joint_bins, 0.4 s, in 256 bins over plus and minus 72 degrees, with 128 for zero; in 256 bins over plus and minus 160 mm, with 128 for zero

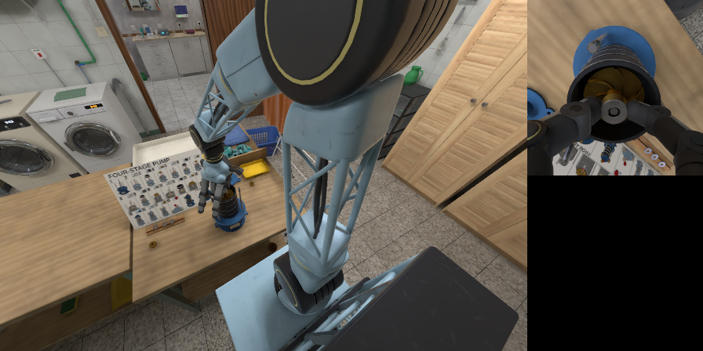R joints 1 4 11 130 -1 46 -119, 488 72 1048, -1 0 -100, -64 77 0, 19, tips 0 -24 175, 30 119 162, 0 19 176, -30 119 162. Torso joints 481. Base. Camera 8 162 1632, 58 -35 -73, -51 -86 0

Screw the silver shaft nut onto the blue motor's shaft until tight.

125 128 125 128 128 127 191 8 128 130 128 128 119 134 128 126 128 128 123 132 128 128 128 128
